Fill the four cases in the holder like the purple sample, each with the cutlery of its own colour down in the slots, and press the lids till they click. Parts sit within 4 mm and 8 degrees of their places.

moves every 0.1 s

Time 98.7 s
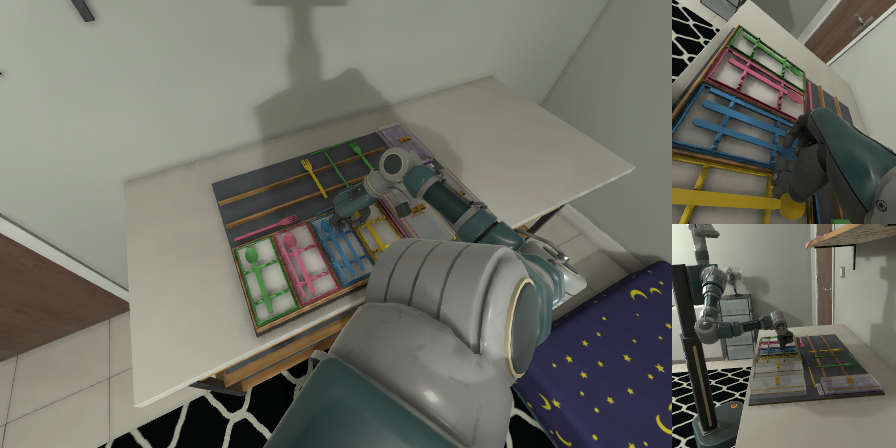C555 R506650354498600503401499485005t518533606i518561608m506544570r490541563l478539556e580606295 E444555

R504496512501519494500m500500502r500499503
R504497513500519493500r500500502l500500502
R504498513499519494500m500500502
R504498513499519494500m500500502
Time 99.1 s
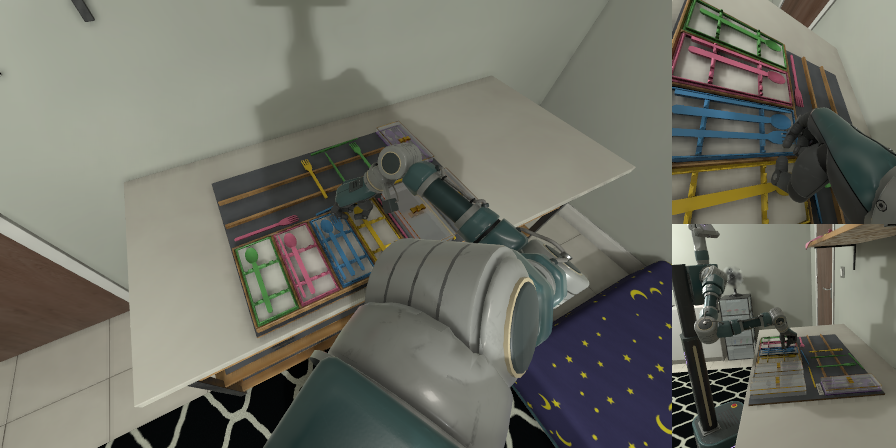C555 R509648359507600502401507512005t518533606i518561608m506543573r490541566l478538558e580605295 E444555

R504498512499519494500l501501501
R504498513498519494500
R504499513498519494500
R504500513497519494500l500500501
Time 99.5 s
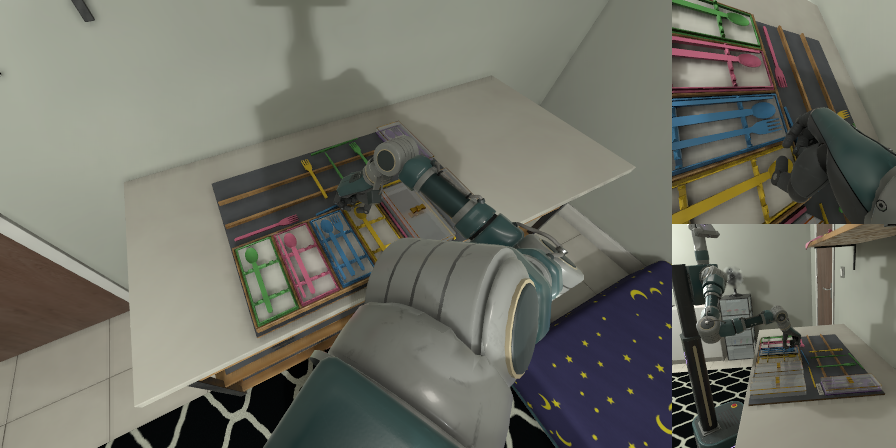C555 R511648365515599496409516537005t518533606i518561608m506543574r490541566l479539559e579605297 E444555

R504500512497518494500
R504500512497518494500
R505500513497519495500
R505500513496519495500
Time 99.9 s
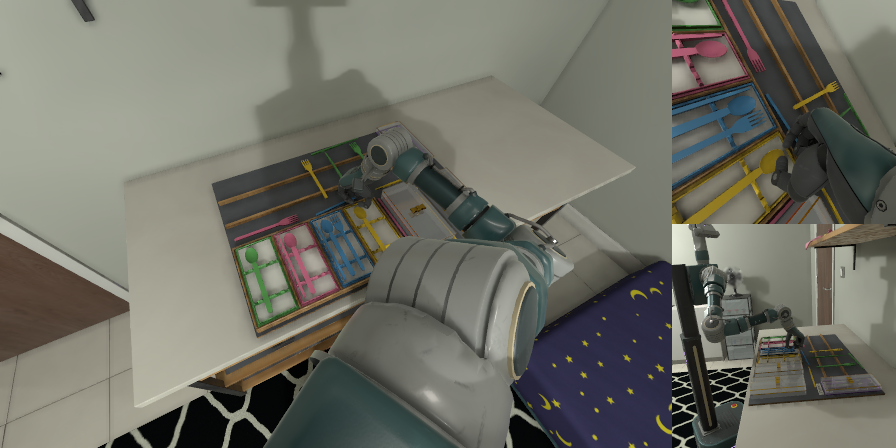C555 R513647370520597486423524559005t518533606i518561608m506543574r490540566l479539560e577604302 E444555

R504501513496519495500
R504502512496518496500
R504503511496516497500
R503502506497510498500
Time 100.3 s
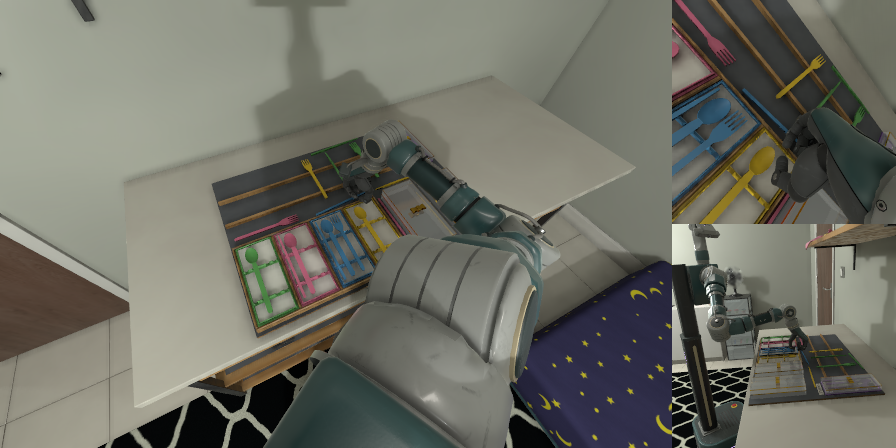C555 R515648374520595477439531573005t518533606i518561608m506543574r490540566l479539560e574604306 E444555

R501501502
hold
hold
R500502499t499495500i499506499
R500503499t499489501i498511499
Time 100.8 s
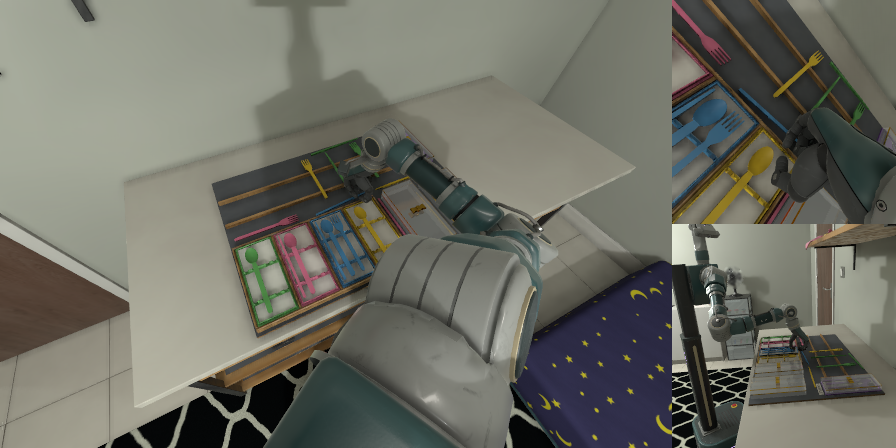C555 R515648375520595475441532574005t518532606i518561608m506543574r490540566l479539560e574604307 E444555

R500504498t498485501i498515500
R500504499500501500500t498485506i498516507
R500505499t497485513i498517516
R500504499t499487515i499510515
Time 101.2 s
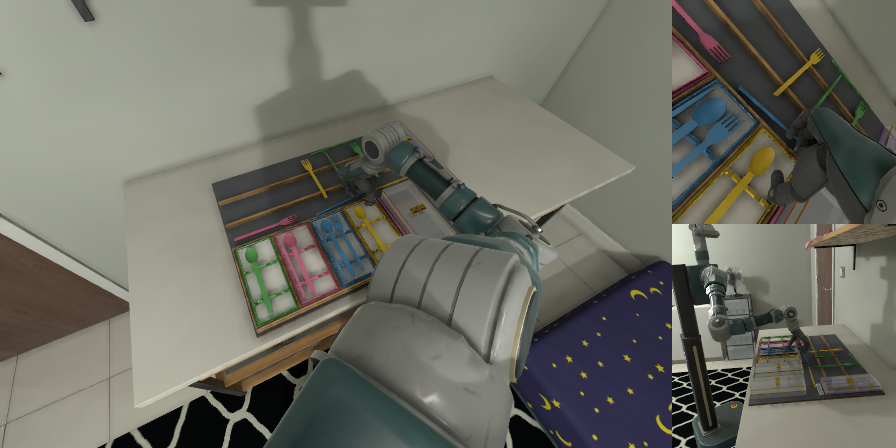C555 R515649375520595475442532575036t515513614i515584617m506544574r490540566l479539560e573604307 E444555

R500504498t501491510
R500504498t502497504i500502502
R500508499i500502501
R500510499t499499501
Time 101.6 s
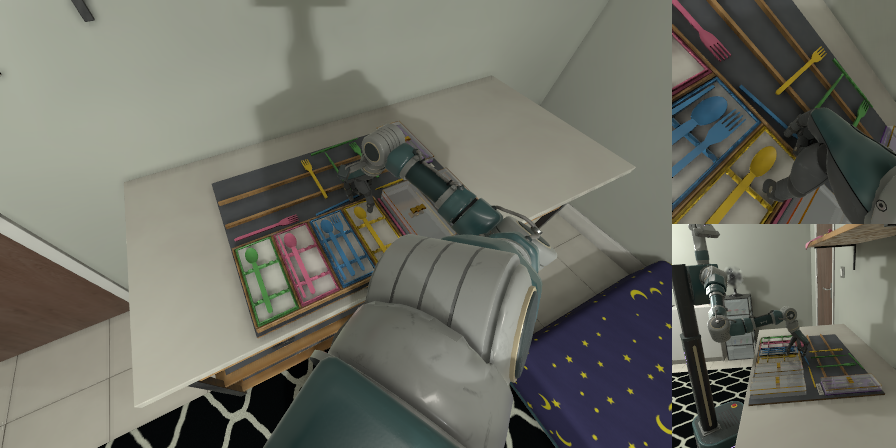C555 R515651374520595475442533575047t516505624i515590625m506544574r490540566l479539560e573605306 E444555

R499510499t500498500
R499506499t499499500
R499503501
R498502503
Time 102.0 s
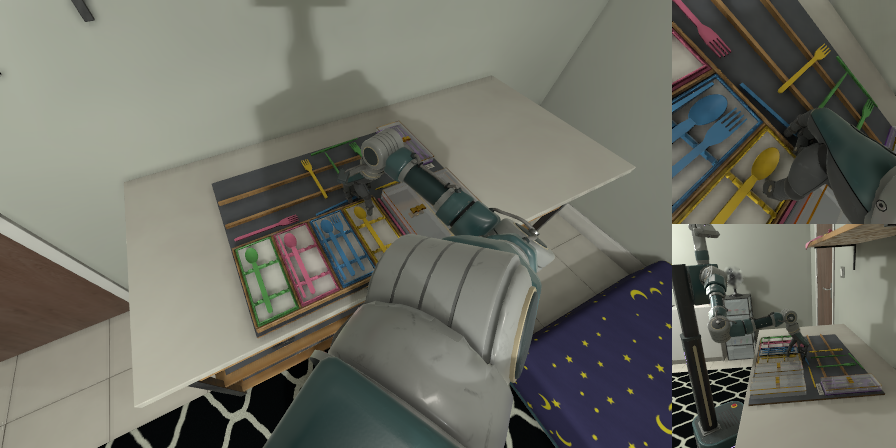C555 R515654375520595475442532575048t515503624i515590626m506544574r490540566l479539560e573606306 E444555

R496502506
R494501509
R493501510i500505499
R493501510
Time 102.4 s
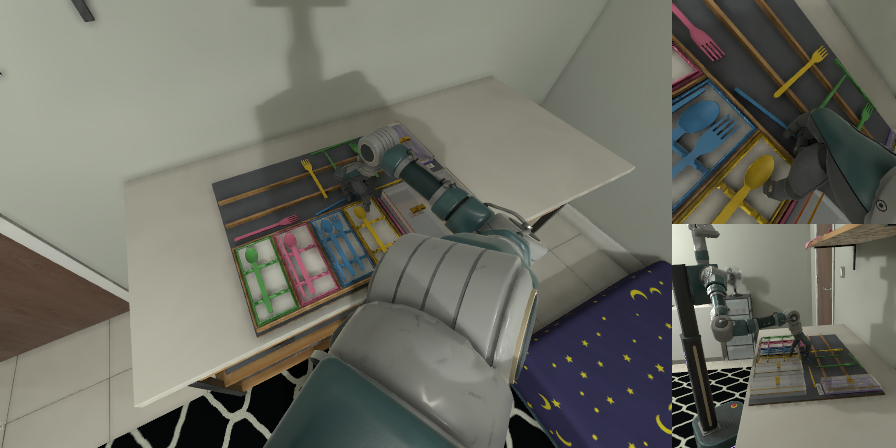C555 R513654378520595475442532575047t515503624i515587626m506544574r490540566l479539560e570605310 E444555

R495501506i500506499
hold
R500500498i500505500
R501498497i500506500
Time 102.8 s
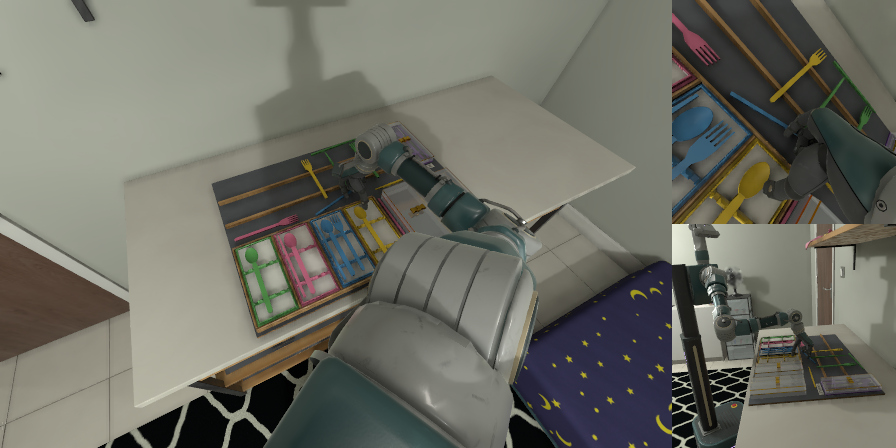C555 R512654380520595475442532575048t515503624i515589625m506544574r490540566l479539560e570605311 E444555

R501493497
R501488497i500501500
R500484498i500497500
R500483498
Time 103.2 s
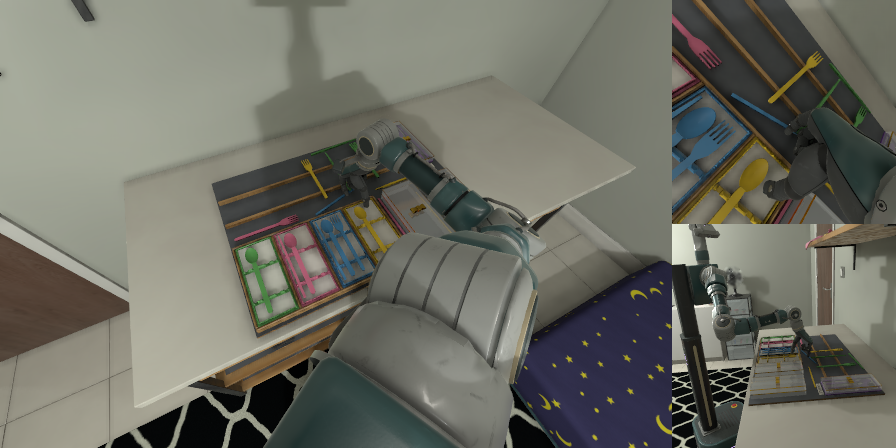C555 R512650379520595475442532575050t515503624i515593625m506544574r490540566l479539560e571604311 E444555

R500488499
Ri500499500
hold
hold
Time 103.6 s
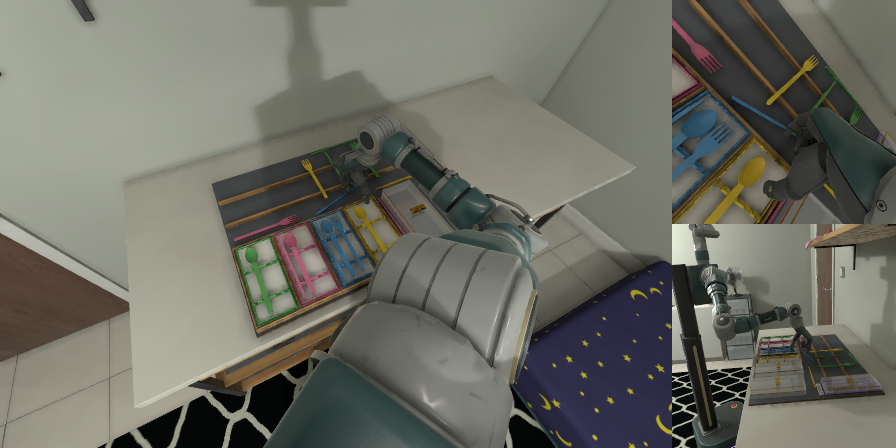C555 R512647379520595475442533575049t515504624i515591625m506544574r490540566l479539560e571603311 E444555

R498502502503495502500t500503497i500494492
R496503505505490504500t500508490i500488483
R495505506506488505500t501511483i501489484
R494505506506487505500t501509486i501491491
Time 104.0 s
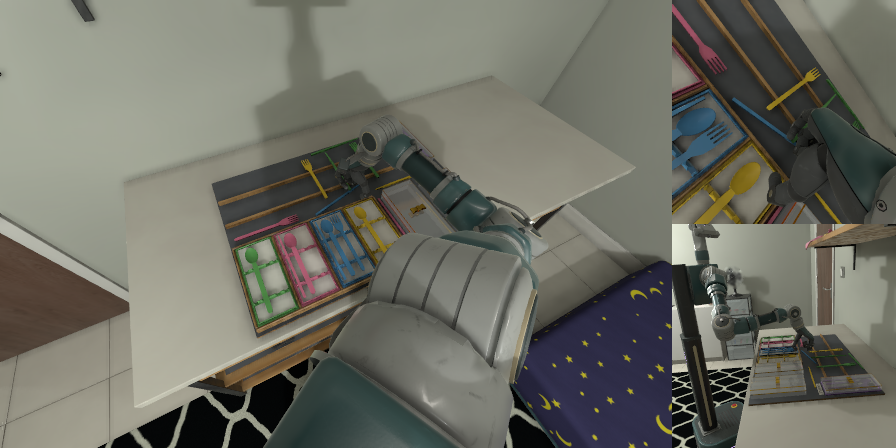C555 R511648381518597483431525568031t516514611i516577609m506544574r490540566l479539560e571604311 E444555

R494506505506487506500t501510492i502490498
R494506505505487506500t501510498i502489500
R495506506505487507500t501512499i501490500
R495506507505487507500i500495500
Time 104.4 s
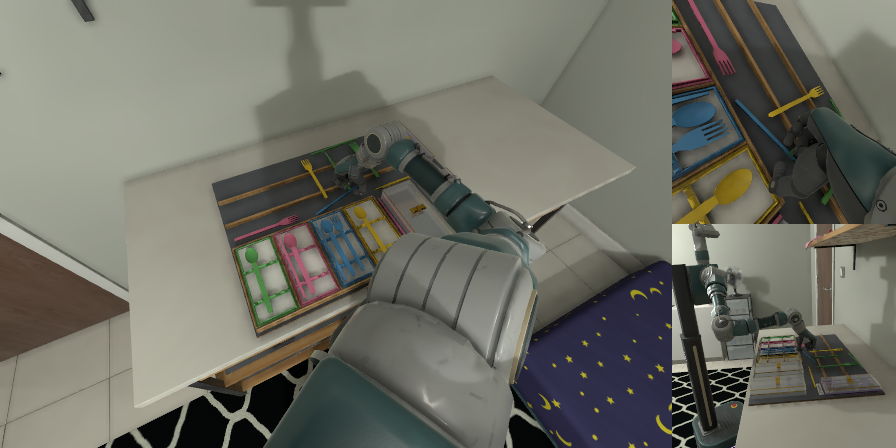C555 R508650384512599493418514555012t517527607i518564608m506544574r490540566l479539560e571605310 E444555

R494506506505487507500i500497500
R494506506504487507500t500501500i500499500
R494506506504487507500t500496500i501496499m500500499r500500499l500500499
R495507506503487508500t500498500i500499500m500500501r500499500l501500500
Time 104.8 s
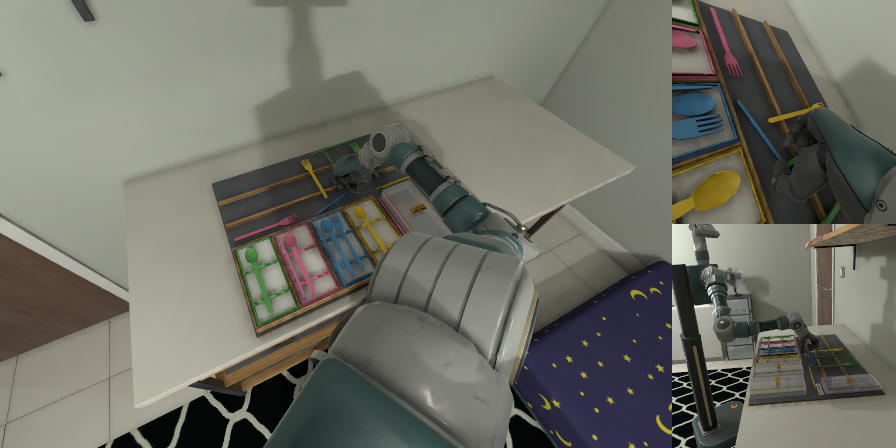C555 R506653388503600500408503539010t517528606i518562608m506543573r490540565l479539559e569607310 E444555

R495507505503487508500m500500501
R495507505502489507500t500504499i500498499m500500499r500500499l500500499
R497505503502493504500t500502500i500501500m500501500r500501500l499500500
Rt500501500i500499500m500501500l500500501
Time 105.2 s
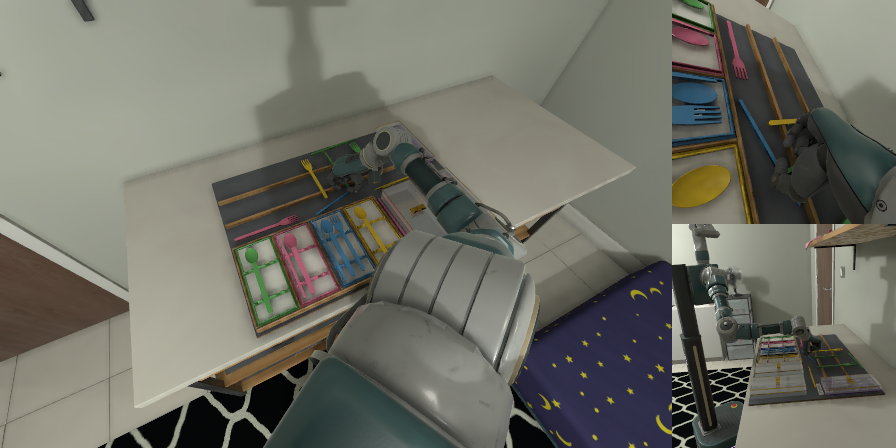C555 R504655390495600502404494527008t517530606i518562608m506544574r490540565l478539559e565608311 E444555

R500500498t500501500i500501500m500500501r500500501
Rl501500500
R500501499t500501500i500501500
R500507498
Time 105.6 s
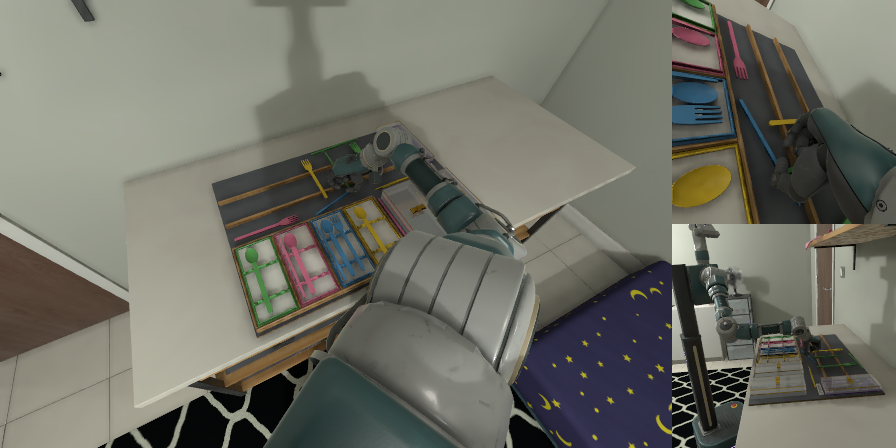C555 R504655390495600502404494527007t517531606i518562608m506544574r490540566l479539560e565609311 E444555

R499513498
R499516497
R500515499
R500512499
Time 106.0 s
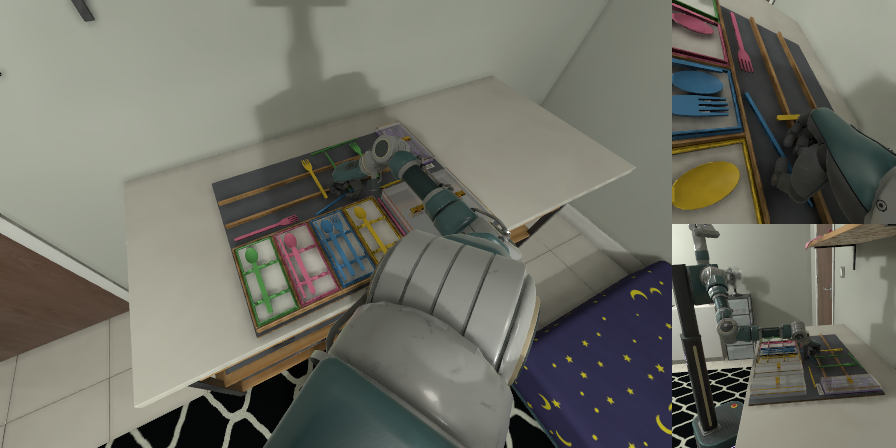C555 R504661389495600502404494527007t517531606i518563608m506544574r490540566l479539560e564610310 E444555

R500508499
hold
hold
hold
Rt500504501i500495500
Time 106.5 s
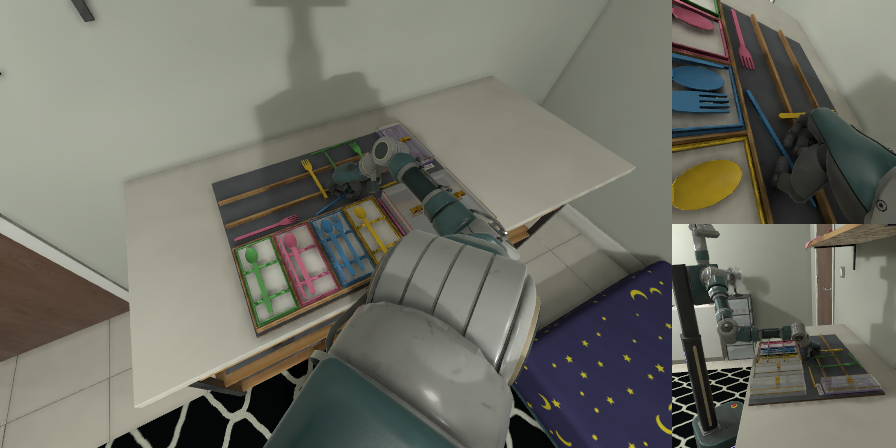C555 R504662390495600502404494527006t517532606i518562608m506544574r490540566l479539560e563611310 E444555

hold
Ri500495500
Rt500503500i500495500
Ri500495500
